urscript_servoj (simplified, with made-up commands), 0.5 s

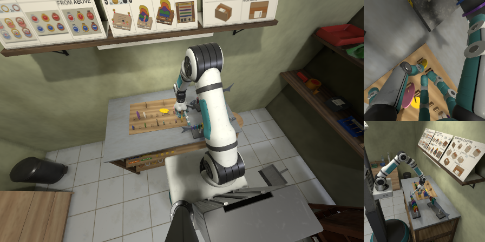R joints -5 43 106 2 42 -84, 524 44 92, -19 1 -98, 5 100 0, 13, tips 0 -15 146, 112 -36 129, 8 12 147, -8 12 147, -113 -37 129. Torso joints 766. Base. Head -14 59. Camera 9 171 897, 50 -12 -86, -24 -97 0
servoj([-0.0801, 0.7482, 1.8504, 0.0370, 0.7302, -1.4656])
rq_move(234)
set_thumb([0.000, -0.015, 0.146])
set_index([0.112, -0.036, 0.129])
set_middle([0.008, 0.012, 0.147])
set_ring([-0.008, 0.012, 0.147])
set_little([-0.113, -0.037, 0.129])
set_torso([0.766])
set_base([0.000, 0.000, 0.0000])
set_head([-0.2432, 1.0324])

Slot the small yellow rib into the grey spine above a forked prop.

servoj([-0.0802, 0.7884, 1.8378, 0.0381, 0.7028, -1.4672])
rq_move(233)
set_thumb([0.000, -0.015, 0.147])
set_index([0.112, -0.037, 0.129])
set_middle([0.008, 0.012, 0.146])
